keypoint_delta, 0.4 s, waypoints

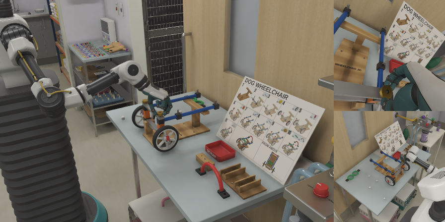R -57 561 1205, 0 100 0, 100 0 7, 22, tips 14 28 124, 24 65 125, 6 64 125, -10 40 59, -21 39 54. Base. Camera 734, -2 42 91, 100 5 0

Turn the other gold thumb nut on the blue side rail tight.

R501499502523501521477501477t502510498i499494498m500495498r500501497l500501498 B500500500
